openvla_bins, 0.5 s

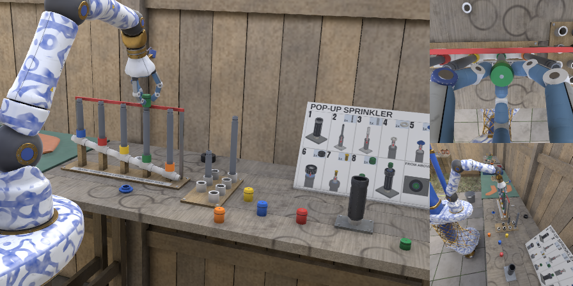R -222 -144 1522, 8 83 56, 64 39 -67, 24, tips 0 -21 145, 19 11 145, -13 8 145. Base. Camera 581, 3 -96 -28

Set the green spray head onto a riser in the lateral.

127 135 130 128 128 127 15 128 135 122 121 124 119 135 124 120 128 128 128
